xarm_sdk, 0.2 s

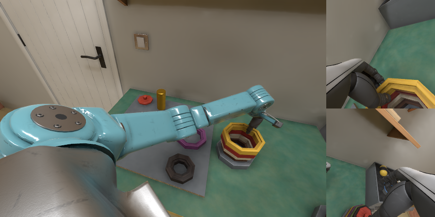R 540 -89 520, 0 0 -100, 100 0 0, 96, tips 15 -12 123, 21 106 124, 4 106 125. L 664 184 122, -8 -1 -100, -99 -9 9, 15, tips 15 -29 125, 21 -59 125, 4 -60 125. Base. Camera 102 67 619, 45 60 -66, 80 -60 0
right.set_servo_cartesian([539.8, -89.4, 520.1, 180.0, 0.0, 90.0])
right.set_gripper_position(850)
right.move_thumb(15.0, -12.0, 123.1)
right.move_index(21.2, 105.6, 124.3)
right.move_middle(4.0, 106.3, 125.3)
left.set_servo_cartesian([664.4, 184.2, 121.6, 175.1, -0.2, -84.9])
left.set_gripper_position(136)
left.move_thumb(14.9, -29.2, 124.6)
left.move_index(21.4, -59.5, 125.2)
left.move_middle(3.8, -59.7, 125.3)
base.move(0.0, 0.0, 0.0)

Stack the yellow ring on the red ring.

right.set_servo_cartesian([539.9, -89.3, 520.3, 180.0, 0.0, 90.0])
left.set_servo_cartesian([663.5, 184.8, 121.6, 174.8, -0.1, -84.9])
left.set_gripper_position(167)
left.move_thumb(14.9, -27.8, 124.6)
left.move_index(21.5, -61.3, 125.1)
left.move_middle(3.7, -63.0, 125.3)
base.move(0.0, -0.1, 0.0)
